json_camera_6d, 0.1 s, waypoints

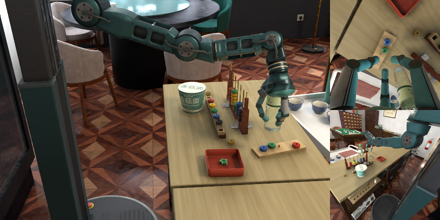R 357 27 1161, 3 89 46, -22 -44 87, 32, tips 0 -24 152, 21 12 152, -21 12 152. Base. Camera 1492, -4 -89 -46
{"arm": {"position": [0.357, 0.027, 1.161], "rotation": [-0.975, 0.129, -0.181, -0.220, -0.439, 0.871], "gripper": 0.032, "thumb": [0.000, -0.024, 0.152], "index": [0.021, 0.012, 0.152], "middle": [-0.021, 0.012, 0.152]}, "base": [0.000, 0.000, 0.000]}

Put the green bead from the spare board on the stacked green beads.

{"arm": {"position": [0.359, 0.078, 1.187], "rotation": [-0.975, 0.129, -0.181, -0.220, -0.439, 0.871], "gripper": 0.031, "thumb": [0.000, -0.023, 0.152], "index": [0.021, 0.012, 0.152], "middle": [-0.021, 0.012, 0.152]}, "base": [0.000, 0.000, 0.000]}
